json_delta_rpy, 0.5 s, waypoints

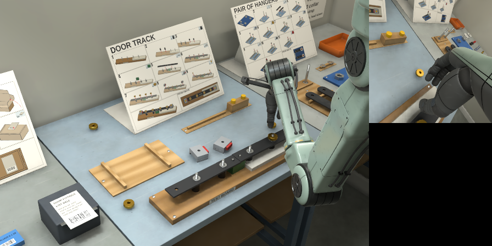R 578 -227 948, -1 0 -100, 60 -80 -1, 42, tips 19 26 148, 31 86 149, 8 87 150, -13 48 80. Base. Camera -393 662 1812, 71 -41 -57, -48 -88 4

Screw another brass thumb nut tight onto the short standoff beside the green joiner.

{"arm": {"position": {"x": 66.5, "y": -57.6, "z": -52.2}, "rotation": {"roll": -0.1, "pitch": -0.3, "yaw": 25.8}, "thumb": {"thumb_x": -0.2, "thumb_y": 0.0, "thumb_z": -0.1}, "ring": {"ring_x": 0.0, "ring_y": 0.0, "ring_z": 0.1}}, "base": {"forward": 0.1, "left": 0.0, "turn_left": 0.0}}
